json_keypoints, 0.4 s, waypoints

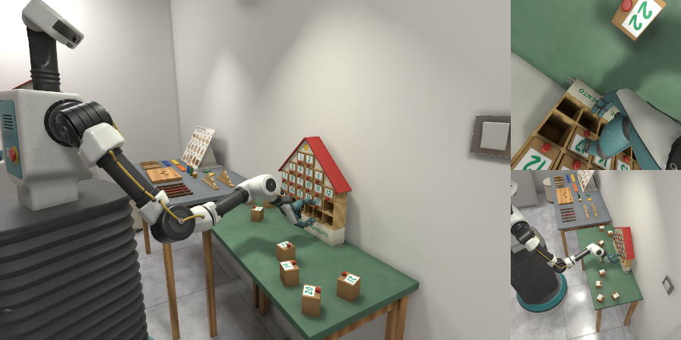R 603 -530 110, 90 -43 -8, -8 1 -100, 48, tips 15 15 124, 23 79 126, 6 79 125, -10 40 66, -21 39 60. Base. Camera -273 -952 506, 77 59 -24, 61 -79 -2
{"arm": {"points": [495.2, -478.5, 119.0, 606.0, -530.1, 143.8, 600.5, -529.4, 75.6], "thumb": [15.0, 15.2, 124.2], "index": [23.5, 78.5, 125.5], "middle": [6.2, 78.7, 125.3], "ring": [-9.8, 40.3, 65.7], "little": [-21.1, 39.0, 59.7]}, "base": [0.0, 0.0, 0.000]}

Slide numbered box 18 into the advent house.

{"arm": {"points": [503.6, -410.9, 156.8, 606.7, -479.0, 174.1, 604.9, -464.5, 107.5], "thumb": [15.4, 15.7, 124.2], "index": [23.5, 78.4, 125.5], "middle": [6.2, 78.1, 125.2], "ring": [-9.8, 40.4, 65.7], "little": [-20.9, 38.9, 59.7]}, "base": [-0.1, -0.3, 0.000]}
